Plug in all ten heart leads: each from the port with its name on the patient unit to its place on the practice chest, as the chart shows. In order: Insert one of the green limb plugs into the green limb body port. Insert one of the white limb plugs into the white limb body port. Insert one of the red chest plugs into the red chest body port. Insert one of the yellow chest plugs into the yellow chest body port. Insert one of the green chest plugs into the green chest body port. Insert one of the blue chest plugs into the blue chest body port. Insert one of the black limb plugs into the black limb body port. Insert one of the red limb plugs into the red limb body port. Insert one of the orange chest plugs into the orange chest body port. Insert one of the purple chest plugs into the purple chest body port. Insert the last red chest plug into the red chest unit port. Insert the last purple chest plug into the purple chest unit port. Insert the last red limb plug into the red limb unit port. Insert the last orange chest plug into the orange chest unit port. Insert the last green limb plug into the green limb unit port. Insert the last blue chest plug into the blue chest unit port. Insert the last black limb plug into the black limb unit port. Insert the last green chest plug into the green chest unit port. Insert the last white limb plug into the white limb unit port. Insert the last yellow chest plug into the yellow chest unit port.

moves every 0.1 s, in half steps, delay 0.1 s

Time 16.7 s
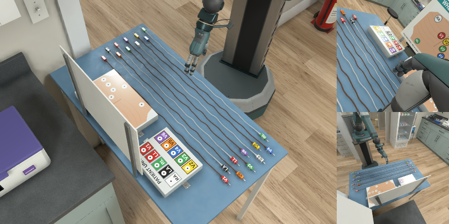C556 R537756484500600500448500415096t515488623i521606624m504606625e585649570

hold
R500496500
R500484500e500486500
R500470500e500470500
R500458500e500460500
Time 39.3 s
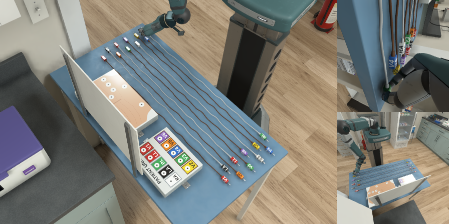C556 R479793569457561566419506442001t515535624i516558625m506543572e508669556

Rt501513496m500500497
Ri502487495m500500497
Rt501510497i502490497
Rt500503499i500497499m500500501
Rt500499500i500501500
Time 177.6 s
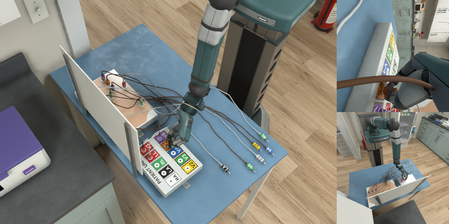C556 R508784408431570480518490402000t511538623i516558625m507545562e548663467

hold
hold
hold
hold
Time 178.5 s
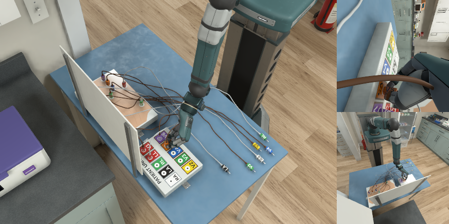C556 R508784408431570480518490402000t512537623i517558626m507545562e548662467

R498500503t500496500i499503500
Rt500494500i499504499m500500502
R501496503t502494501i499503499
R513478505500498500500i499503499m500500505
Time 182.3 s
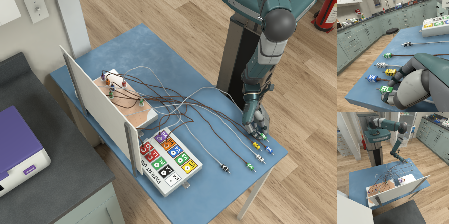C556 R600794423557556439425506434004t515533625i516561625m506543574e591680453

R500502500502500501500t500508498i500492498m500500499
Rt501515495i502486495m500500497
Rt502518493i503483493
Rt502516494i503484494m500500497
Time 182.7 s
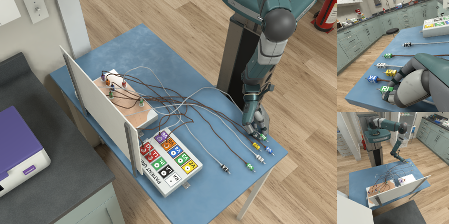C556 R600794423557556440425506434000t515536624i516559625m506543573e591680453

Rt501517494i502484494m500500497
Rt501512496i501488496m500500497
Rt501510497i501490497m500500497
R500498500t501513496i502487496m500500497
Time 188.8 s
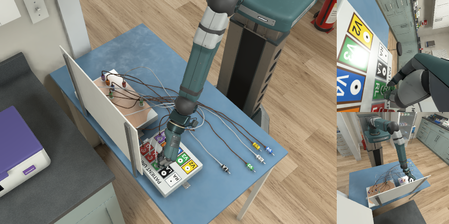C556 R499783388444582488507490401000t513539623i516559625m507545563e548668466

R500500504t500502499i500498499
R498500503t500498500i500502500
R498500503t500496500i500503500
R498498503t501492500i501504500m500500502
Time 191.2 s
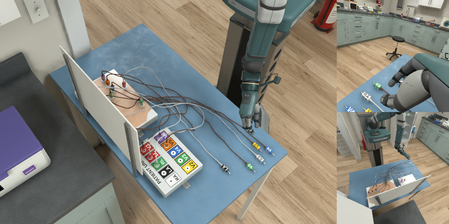C556 R589769416538584460438491422011t515529624i515565626m507543574e583639465

R556592480499512467500
R536580475499508478500
R521556480501506487500
R509528489
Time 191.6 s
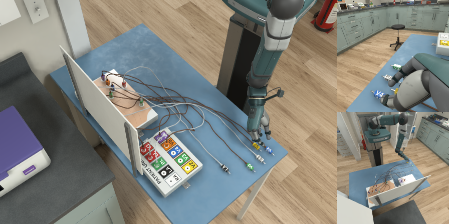C556 R601787412552573455431505427011t515529624i515565626m507543574e591660456

hold
R497500501500500500500
hold
R501502498t501501500i500499500
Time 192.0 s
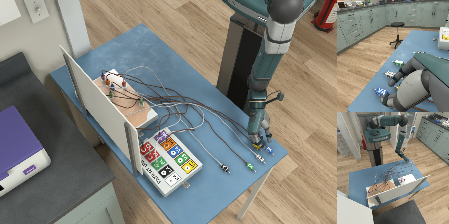C556 R601789411553572455431506428011t515529624i515565626m507543574e591663455

R507510492502496504500
R512518488504494505500i500498500
R511520486502494504500t500501500i500499500
R507516488t500505500i500495500
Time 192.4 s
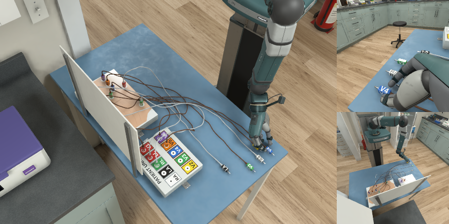C556 R603792409553574458433506426009t515529624i515564626m507543574e592665455

R504508493t500505499i500494499
R501504498t500504500i501495500
Rt500502499i501496499
Rt500509498i501491497m500500498
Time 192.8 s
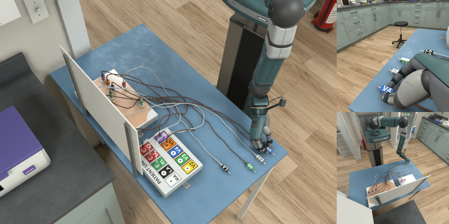C556 R604793408553574459434506425003t515533624i516559626m507543574e593667455

Rt501516495i502485494m500500497
Rt502518494i503484493
Ri503484494m500500497
Rm500500497
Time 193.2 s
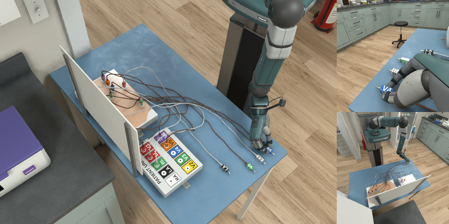C556 R604793408553574459434506425001t516535624i517558625m507544571e593667455

Rt501511496i501489496m500500497
Rt501509497i501491497m500500497
R500496500t501512496i501488496m500500497
R499478502501498503500t501514495i501486495m500500497
R495454504500494507500t501509497i501491497m500500497
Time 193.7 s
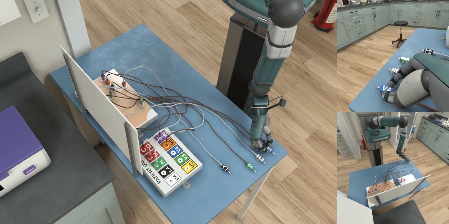C556 R604793408553574459434506425001t516535624i517558625m507544567e593667455

R484430504500490516500t501507498i501493498m500500497
R468412502499488525500i501492497m500501498
R441420493499484537500m500501498
R419438484500480547500t502510497i502490496
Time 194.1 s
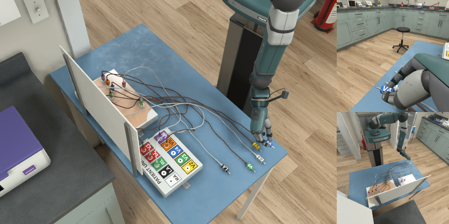C556 R598777409544582462440496420002t515535624i516558625m507544564e588647460

R405456481502478552500t501508498i501492498
R398468484503478553500t502510497i502491497
R393474488505478554500t502512496i502489496
R390476493508478553500t502513496i502486495
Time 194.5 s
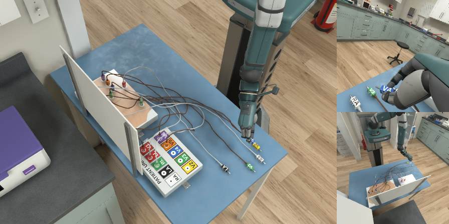C556 R579769406519593468457479412002t516535624i516558625m507545563e580640464

R392476499511478553500t502515495i502485494
R390478505512478551500t502517494i503484493
R390480509513480552500
R391482512516478551500i503484494
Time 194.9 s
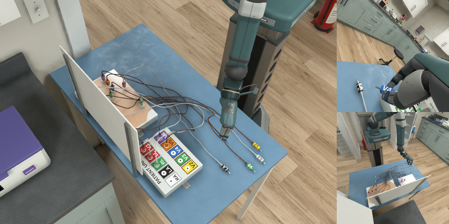C556 R554764405485596475482473405001t516535624i516558625m507545563e570636469

R389486516518478552500
R392492513520476553500
R401506499521472554500
R416526485522470553500
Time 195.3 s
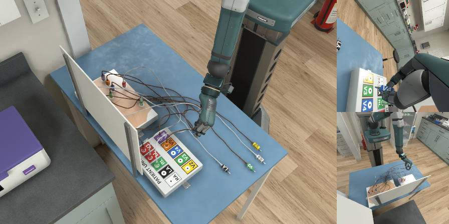C556 R527761408449584482511486402001t516536624i517558625m507545563e559637473

R440552467520470544500
R466570459516474532500
R486566473508486518500
R499550490
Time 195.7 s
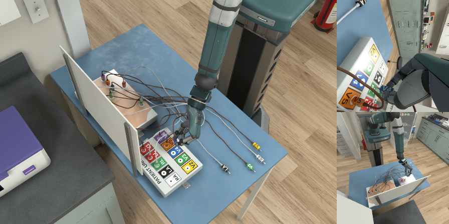C556 R515770401431569481531505405001t516536624i517558625m507545563e555648468

R503526499
R504508500500500500500t501511497i501488496
Rt500506498i500492497
hold
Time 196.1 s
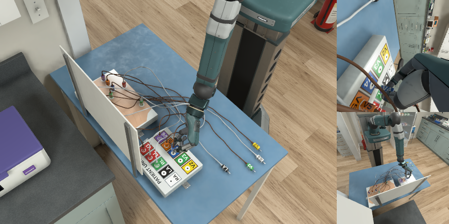C556 R515777400429568479533506406001t516535624i517558625m507545563e554655466

R500500500
hold
hold
R500502500
R500506500
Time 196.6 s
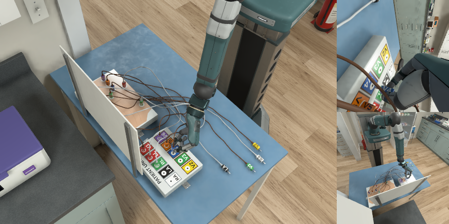C556 R515777400429568479533506406002t515534624i516558625m507545563e554655466

R500510500497500501500
R501510498
R500508500
R500508500
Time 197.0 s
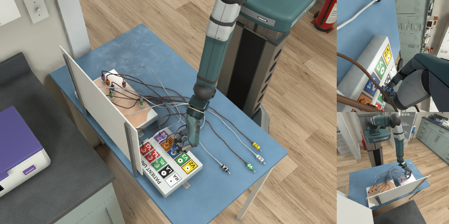C556 R515779400429567479533505406002t515534624i516558625m507545563e554657466

R500506500
R502504501
hold
Rt501508498
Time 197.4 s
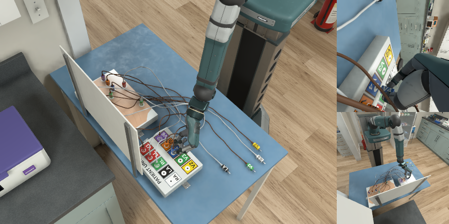C556 R515780400429567479533505406002t515534624i516558625m507545563e554658465

Rt501510497i501490497
Rt502512497i502488496
R500502500498502499500t502518494i503482493m500500501
R499504502490506497500t504529488i506471486
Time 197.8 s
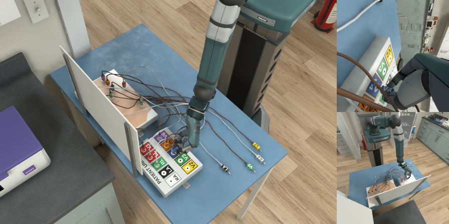C556 R515780400429567479533505406002t515535624i516558625m507545563e554658465

R498508503484508495500t505537480i508463478
R498512503484508495500
R498514503484508495500
R498516503m500500499
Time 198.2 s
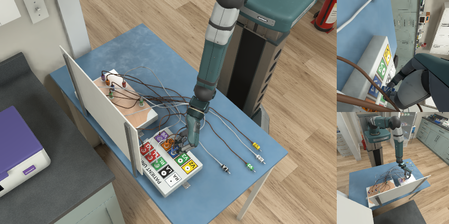C556 R515781400430567476528495404000t513537623i516558625m507545563e553660465

R498514503t507536481i508462478
R498516503
R497520505
R497520505
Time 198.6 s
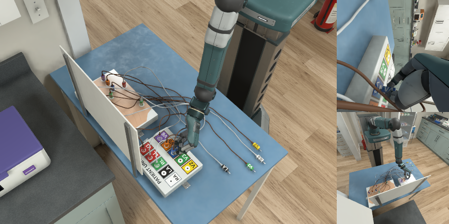C556 R515782400430566474526490404000t511538623i516559626m507545563e553663464

R495520504
Rt511535481i509460476
hold
hold
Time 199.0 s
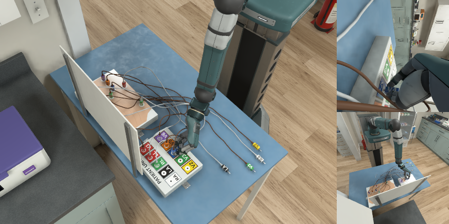C556 R515784401430567474526490404000t508540622i516559626m507545562e553665464

R496508502
R496506502t511533484i508461478
R495502504t509522491i505472487m500499503
R495498504t508503499i502492496m499499507
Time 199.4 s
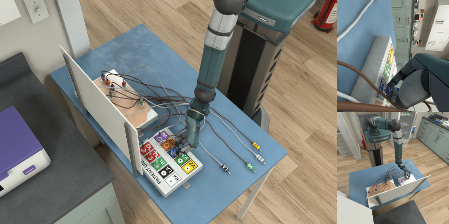C556 R515784401430567474526490404000t508540622i516559626m507545562e553664464

Rt507492502i499503500m499499510
R496498502t506491502i498504500
R497496501t505491502i498504500m500500505
R498490496t502495500
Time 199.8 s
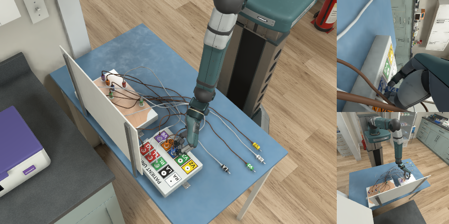C556 R515784401430567475526491404004t514534624i516562626m506543571e553664464

R499484495t500499500i500500499m500500502
R500482496
R499488497t499501500i500499500
hold
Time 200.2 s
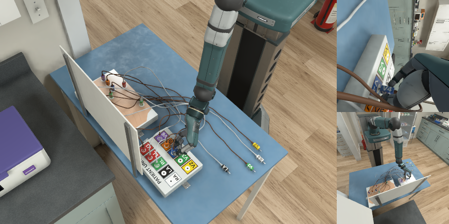C556 R514780400430567475526491404009t516530624i515563625m506543574e553661465

hold
Rt500505500i501495500
hold
hold
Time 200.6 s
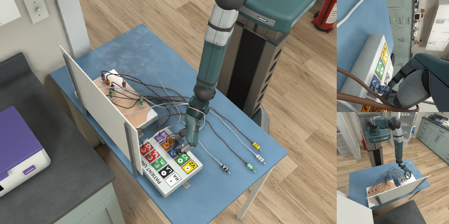C556 R514780400430567475526491404004t516533624i516560626m506543574e553661465

Rt500502499i500497499
Rt500510497i501490497m500500498
Rt501516494i502484494m500500497
Rt501518494i503482493
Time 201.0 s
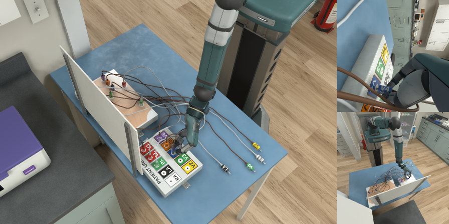C556 R514780400430567475526491404001t515534624i516558625m506543574e553661465

Rm500500497
Rm500500497
Rm500500497
Rm500500497
